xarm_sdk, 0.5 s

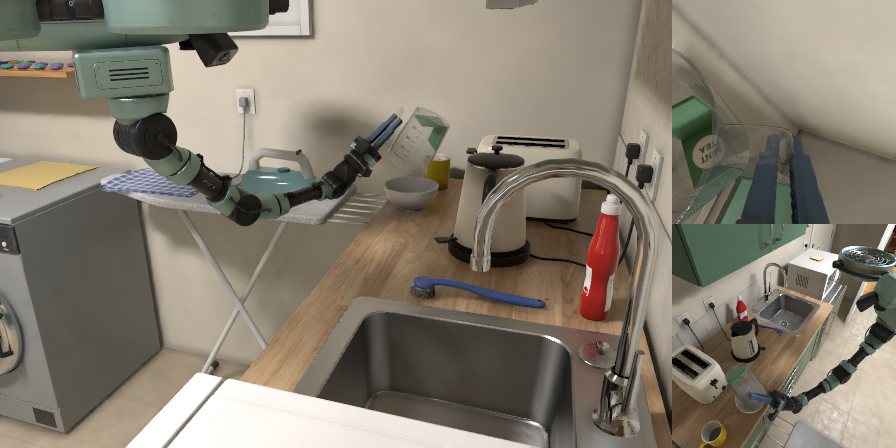R 727 147 1144, 74 -9 66, -33 81 48, 9. Camera -60 -1167 1447, 39 85 -37, 91 -42 -2
arm.set_servo_cartesian([727.1, 147.4, 1144.1, 35.6, 35.1, 44.6])
arm.set_gripper_position(100)

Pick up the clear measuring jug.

arm.set_servo_cartesian([723.9, 147.4, 1139.8, 37.0, 33.9, 45.1])
arm.set_gripper_position(3)
